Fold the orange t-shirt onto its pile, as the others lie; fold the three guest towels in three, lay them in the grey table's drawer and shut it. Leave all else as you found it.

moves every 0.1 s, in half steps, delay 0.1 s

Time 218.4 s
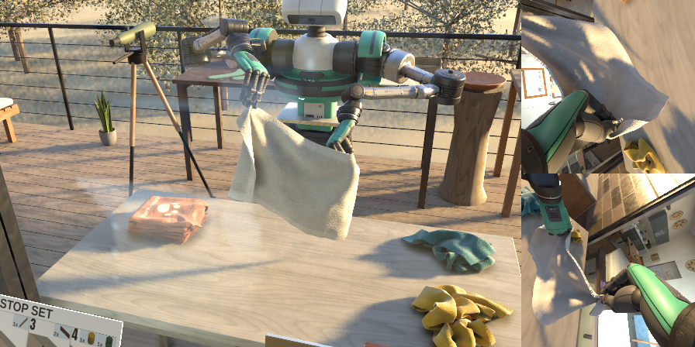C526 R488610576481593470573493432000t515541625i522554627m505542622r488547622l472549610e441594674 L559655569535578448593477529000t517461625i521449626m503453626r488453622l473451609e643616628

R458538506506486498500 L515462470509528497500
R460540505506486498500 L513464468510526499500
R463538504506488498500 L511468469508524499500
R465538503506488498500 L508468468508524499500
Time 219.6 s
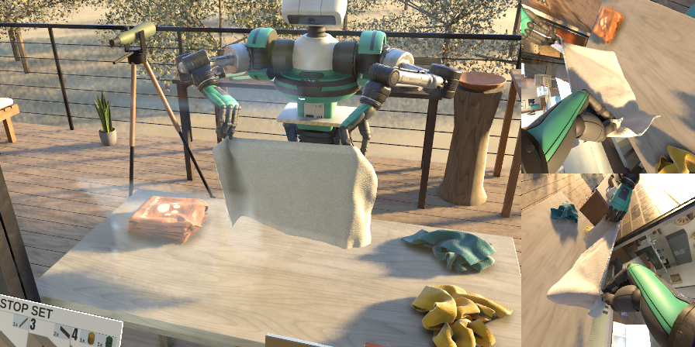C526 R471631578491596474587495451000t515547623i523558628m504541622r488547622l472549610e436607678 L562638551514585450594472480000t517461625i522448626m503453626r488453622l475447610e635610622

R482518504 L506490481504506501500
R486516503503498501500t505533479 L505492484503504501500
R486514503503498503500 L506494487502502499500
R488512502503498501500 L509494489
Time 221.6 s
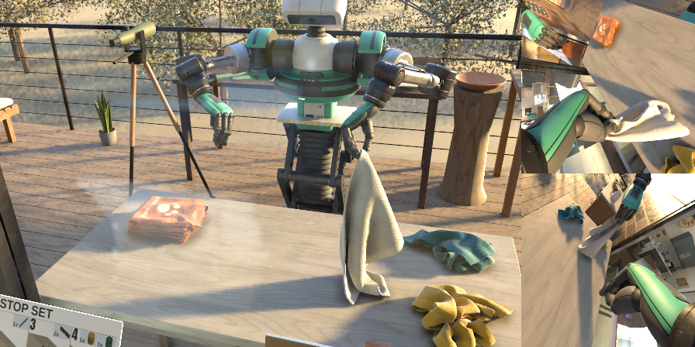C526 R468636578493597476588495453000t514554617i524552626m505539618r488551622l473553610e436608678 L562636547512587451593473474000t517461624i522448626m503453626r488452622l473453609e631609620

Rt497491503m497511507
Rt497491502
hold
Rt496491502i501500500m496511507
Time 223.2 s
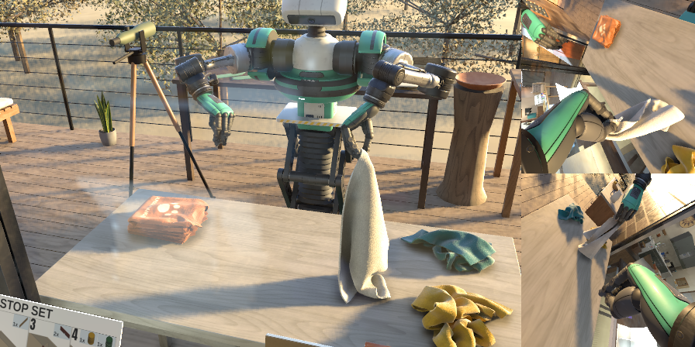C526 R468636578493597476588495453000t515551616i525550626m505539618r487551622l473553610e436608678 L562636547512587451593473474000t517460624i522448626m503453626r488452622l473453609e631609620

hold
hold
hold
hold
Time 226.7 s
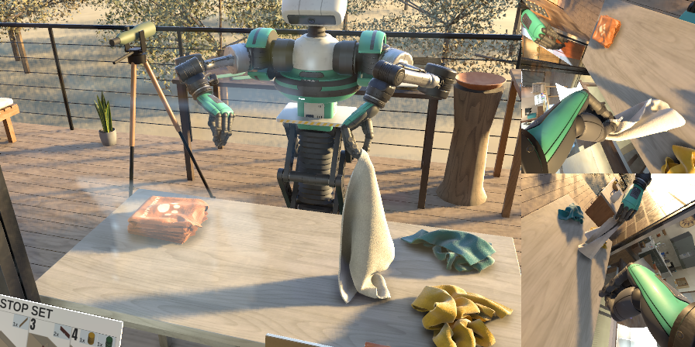C526 R468636578493597476588495453000t511545617i524549625m501551626r487551622l473553610e436608678 L562636547512587451593473474000t517460624i522448626m503453626r488452622l473453609e631609620

Rt502513496i499496498m498496498
Rt504526489i498488495m499492496
Rt506532484i498485493m500491495
Rt503520490i498494497m499491495
Rt502505498i500498499m498495497
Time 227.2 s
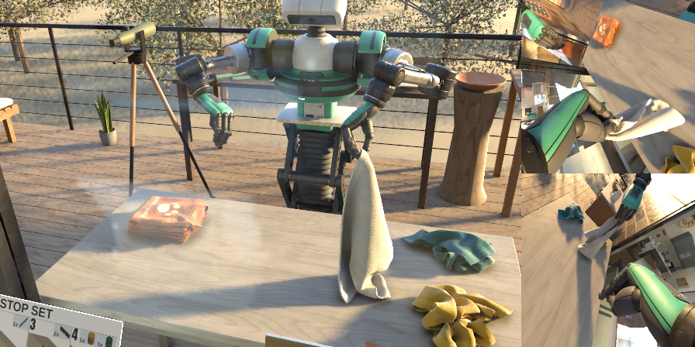C526 R468636578493597476588495453000t511560614i521543623m501550626r487551622l473553610e436608678 L562636547512587451593473474000t517460624i522448626m503453626r488452622l473453609e631609620

R503502501498498501500t502499501i503500500m498496498r500502500l499502500
R512504504496496501500t499483507i502512504m497506501r499508501l499507500
R523508507494496502500t497464509i502527505m497520502r499518501l499517501
R534512508492494503500t497462508i502532504m497524502r500519501l500517500
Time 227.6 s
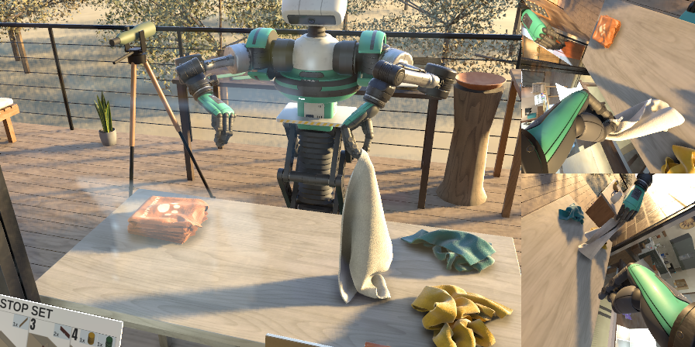C526 R470636578492596474589495455000t512555616i525549625m501553626r487555622l472557610e436609679 L562636547512587451593473474000t517460624i522448626m503453626r488452622l473453609e631609620

R545516508490492501500t500469504i500523501r500512500l500513500
R556520509488488502500t502485501i499511499m500510500r501505499l501509499
R565526510486486503500t503494501i498503499r501505499l501506499
R575530511484484503500i497500499
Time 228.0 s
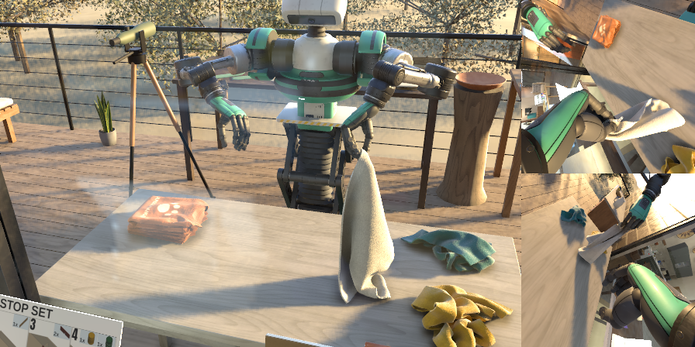C526 R478640579493594468592494460042t511519623i525576627m499574627r486571622l472574610e435611680 L562636547512587451593473474000t517460624i522448626m503453626r488452622l473453609e631609620

R579534509482482504500l500502500
R580536507480482504500t501501500e505518496
R581538502480482503500i499500499e509518490
R580538500480482503500
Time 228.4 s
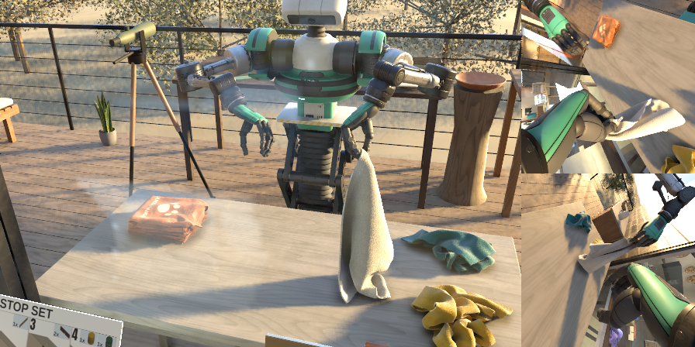C526 R497647581495588453596492475044t513517624i523576626m499577627r487575622l472578609e436616679 L562636547512587451593473474000t517460624i522448626m503453626r488452622l473453609e631609620

R577538497482482504500t501500501
R576538494482482504500
R575540490480482504500
R571542487480482504500t501501500
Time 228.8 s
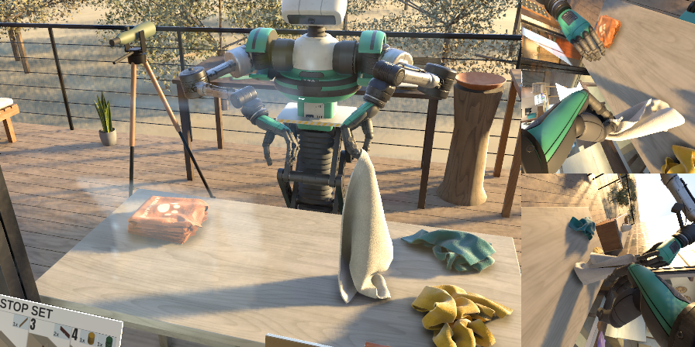C526 R514656579500581441599492489044t514517624i522576625m499577627r487575622l472578609e441622674 L562636547512587451593473474000t517460624i522448626m503453626r488452622l473453609e631609620

R570542483482484502500i499499500e533524474
R570542481482486502500
R569542479484486503500
R568546477484486503500
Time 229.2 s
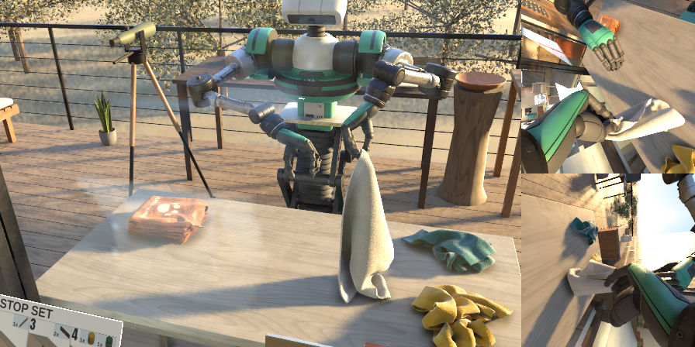C526 R527663575505573432600494500043t515518624i521575625m499577627r487575622l472578609e447626670 L562636547512587451593473474000t517460624i522448626m503453626r488452622l473453609e631609620

R567546473484486503500
R564548470484486503500
R561544469486486503500
R554540471486488503500
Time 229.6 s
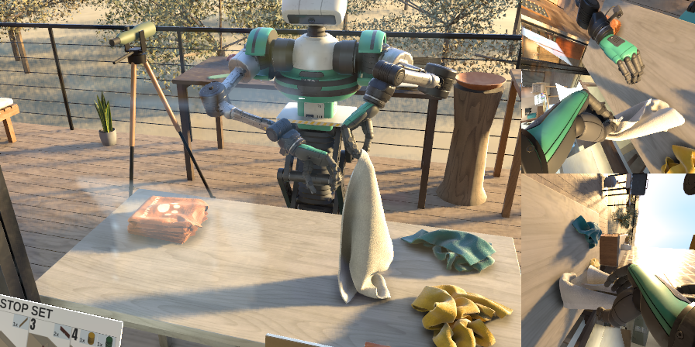C526 R544674568511565425599497512043t515518624i521575625m499577627r487575622l472578609e462635662 L562636547512587451593473474000t517460624i522448626m503453626r488452622l473453609e631609620

R544534475488490502500
R537530477490492501500
R528524482492494503500
R521518489494496502500
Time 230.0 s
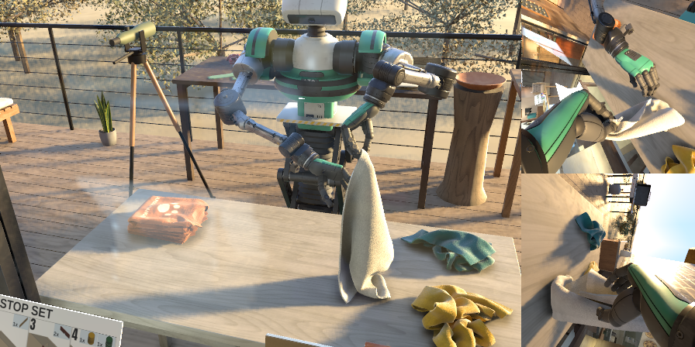C526 R553682563516559421598500519043t515518624i521575625m499577627r487575622l472578609e473640660 L562636547512587451593473474000t517460624i522448626m503453626r488452622l473453609e631609620

R514510491
hold
hold
hold
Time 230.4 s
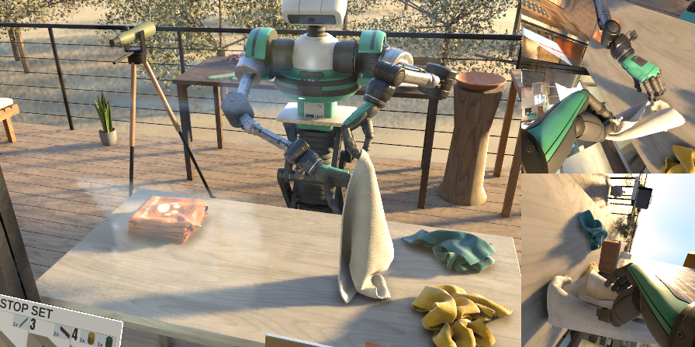C526 R556684561517557420598501521043t515518624i521575625m499577627r487575622l472578609e476641659 L562636547512587451593473474000t517460624i522448626m503453626r488452622l473453609e631609620

hold
hold
R498498501
hold
R500498500
R500498500
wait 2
R501504496
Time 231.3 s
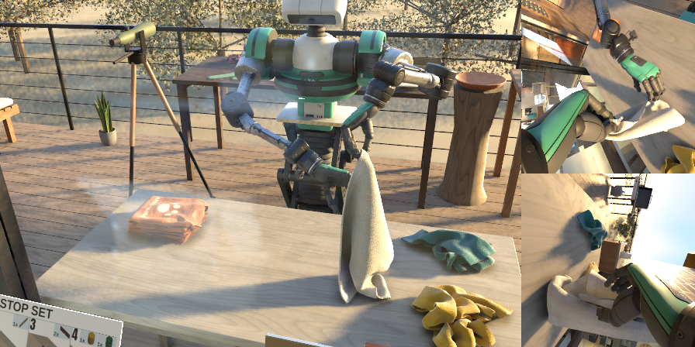C526 R555683561517557420598500521043t515518624i521575625m499577627r487575622l472578609e476641660 L562636547512587451593473474000t517460624i522448626m503453626r488452622l473453609e631609620

R501508491
R505514484
R505520477
R506524475e539500491
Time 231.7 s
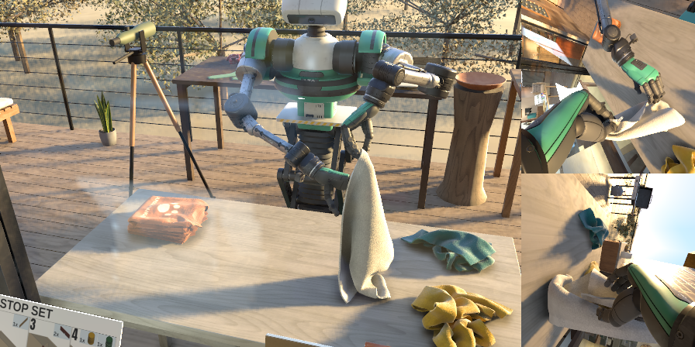C526 R556686558517557420598500521043t515518624i521575625m499577627r487575622l472578609e481642659 L562636547512587451593473474000t517460624i522448626m503453626r488452622l473453609e631609620

R506522475e540494489
R504522475500498500500e547492489
R504520475e554490490
R504516480e550488492
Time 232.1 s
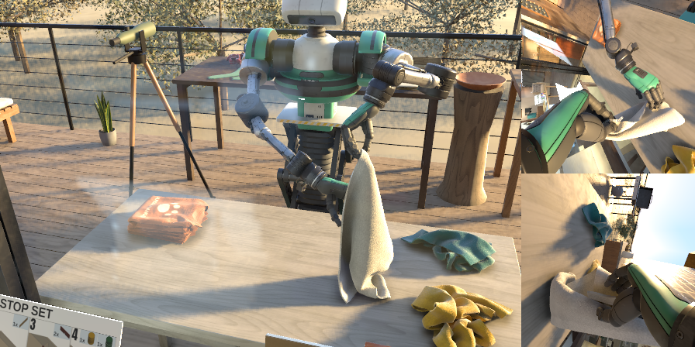C526 R557691552518558420598500522043t515518624i521575625m499577627r487575622l472578609e491640656 L562636547512587451593473474000t517460624i522448626m503453626r488452622l473453609e631609620

R504512486e539490495
Re522494497
R499502498
hold
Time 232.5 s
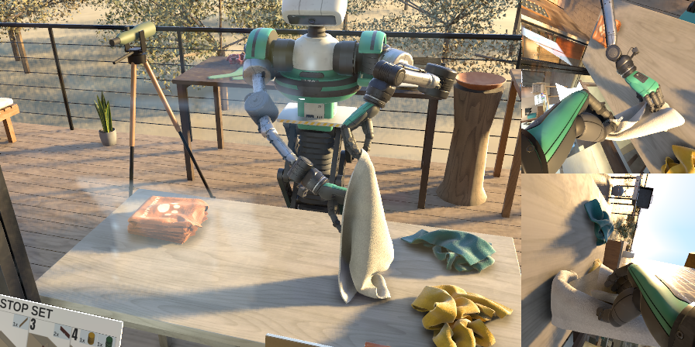C526 R558693550518557420598500522043t515518624i521575625m499577627r487575622l472578609e497639656 L562636547512587451593473474000t517460624i522448626m503453626r488452622l473453609e631609620

hold
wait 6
Rt500502500i500498500m500494499r501498500l500499500
Rt500505500i500495500m500491499r501495500l500496500
R500500500i500495500m500491500r501495500
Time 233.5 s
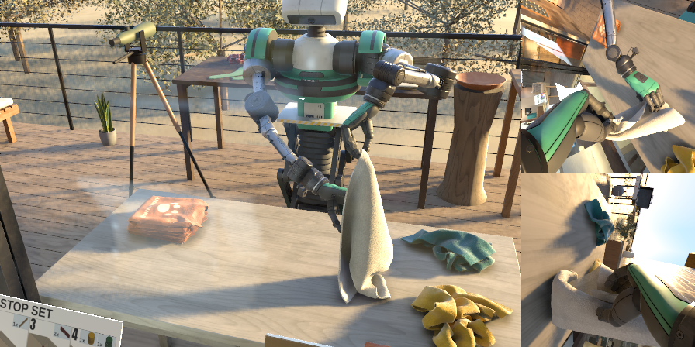C526 R558693550517558420598500521040t515519624i521574625m499575627r487573622l472577609e497639656 L562636547512587451593473474000t517460624i522448626m503453626r488452622l473453609e631609620

Rt500504500i500495500m500492500r500495500l500496500
Rt500504500i500495500m500492500r500495500l500496500
Rt500504500i500495500m500491500r500496500l500495500
Rt500504500i500495500m501491499r500496500l500495500
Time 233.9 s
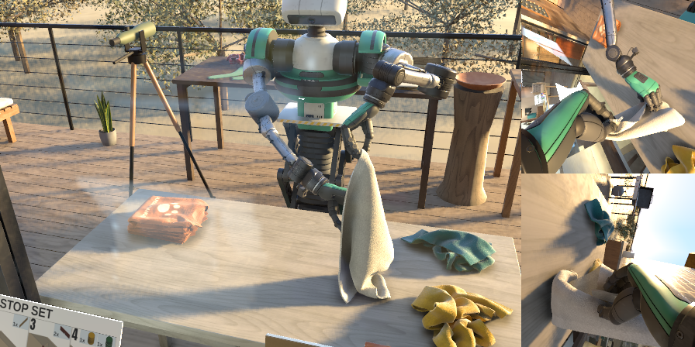C526 R558693550518557420598500522026t515525624i521567625m500565627r487564621l472572609e497639656 L562636547512587451593473474000t517460624i522448626m503453626r488452622l473453609e631609620

Rt500504500i500495500m501490499r500496500l500495500
Rt500505500i500495500m502490499r500496501l500495500
Rt500505500i500494500m502491499r501496501l500494500
Rt500505500i500494500m502492499r501495500l500494500
